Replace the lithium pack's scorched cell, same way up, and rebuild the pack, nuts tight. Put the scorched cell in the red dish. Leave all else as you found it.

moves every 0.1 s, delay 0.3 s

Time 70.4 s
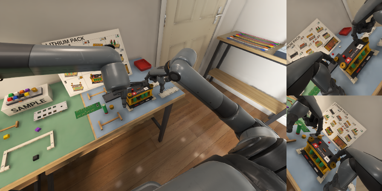C546 R515601365496600505426494567051t517499623i528590625m506544575r487540567e598595295 L479600344499600502530502405052t516501624i528410625m506456575r487460566e414522278

R500513500i499493501 L477501501
Ri499492501 L477501490i500498500e483493487
R501512500 L489501481i500503500e489490489
R501513500i499492501 L504501480i499506500e497493495
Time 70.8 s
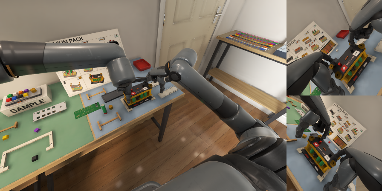C547 R515601364495600504425494566053t517499623i528594625m506544575r487540567e597595295 L481600351499600501527501404052t516501623i528409625m506456575r487460566e416525280

R501513500 L517501487i499508501
R502513499 L525501497i499507501
L523501501i499505501
R504514500i500495501 Li500501500
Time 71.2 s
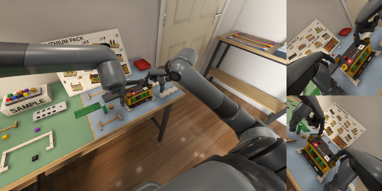C547 R515601365496600504426494567052t517499623i528592625m506544575r487540567e597594295 L476600345499600502529502404055t516501623i528403624m506456575r487460566e412521276

Li500498500
R501513501
hold
R502513501i499492501 Li500499500
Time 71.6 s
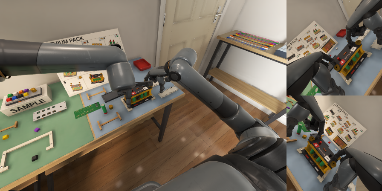C547 R515601364495600504425494566053t517499623i528594625m506544575r487540567e597594295 L482600344499600502528502404052t516501624i528410625m506456575r487460566e415521279

L500502503
L500503504
Ri499492500 L501503504
hold
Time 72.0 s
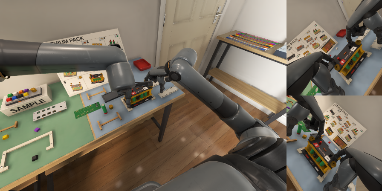C546 R515601364495600504425494566053t517499623i528594625m506544575r487540567e597594295 L482600344499600502528502404053t516501623i528408625m506456575r487460566e415522279

hold
hold
L502501512
Ri499492501 L503501521
